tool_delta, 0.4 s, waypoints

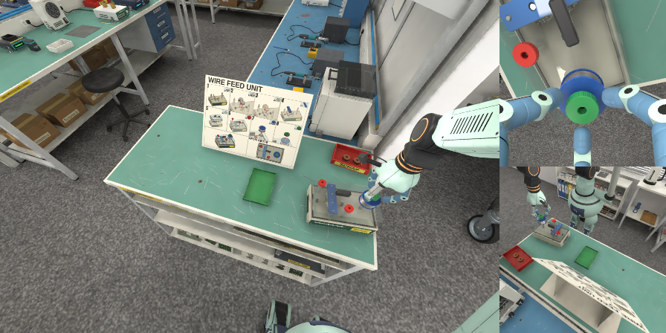R 380 545 285, 0 100 0, 88 0 48, 42, tips 0 -29 146, 26 14 147, -25 14 146. Base. Camera 1525, 0 82 58, 100 0 0

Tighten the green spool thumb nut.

R500500500500500390501t500500500i501500500m499501500 B499500500
